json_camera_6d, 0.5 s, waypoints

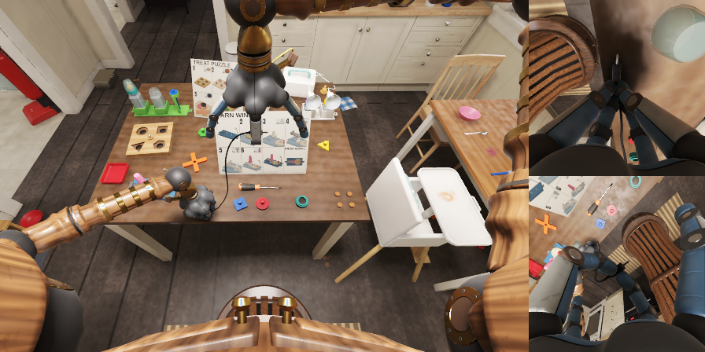R -18 -106 563, 0 53 85, 1 85 -53, 6, tips 0 -13 163, 116 0 177, 0 12 163, -115 0 177. L -240 162 976, 14 54 83, -67 -57 48, 0, tips 0 9 183, 12 -2 184, -1 -6 182, -11 2 182. Base. Head 0 57. Camera 938, 0 -54 -84
{"right": {"position": [-0.018, -0.106, 0.563], "rotation": [1.000, -0.004, 0.005, 0.006, 0.845, -0.535], "gripper": 0.006, "thumb": [0.000, -0.013, 0.163], "index": [0.116, 0.000, 0.177], "middle": [0.000, 0.012, 0.163], "ring": [-0.115, 0.000, 0.177]}, "left": {"position": [-0.240, 0.162, 0.976], "rotation": [-0.730, 0.622, -0.283, -0.669, -0.567, 0.480], "gripper": 0.000, "thumb": [0.000, 0.009, 0.183], "index": [0.012, -0.002, 0.184], "middle": [-0.001, -0.006, 0.182], "ring": [-0.011, 0.002, 0.182]}, "base": [0.000, 0.000, 0.000], "head": [0.001, 0.999]}

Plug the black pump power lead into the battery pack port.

{"right": {"position": [0.018, -0.078, 0.610], "rotation": [1.000, -0.004, 0.006, 0.006, 0.845, -0.535], "gripper": 0.000, "thumb": [0.000, -0.008, 0.159], "index": [0.117, 0.000, 0.177], "middle": [0.000, 0.007, 0.159], "ring": [-0.116, 0.000, 0.176]}, "left": {"position": [-0.238, 0.148, 0.953], "rotation": [-0.730, 0.618, -0.292, -0.671, -0.571, 0.473], "gripper": 0.000, "thumb": [0.000, -0.012, 0.172], "index": [-0.016, 0.000, 0.168], "middle": [0.000, 0.017, 0.169], "ring": [0.012, 0.000, 0.167]}, "base": [0.000, 0.000, 0.000], "head": [-0.002, 0.999]}
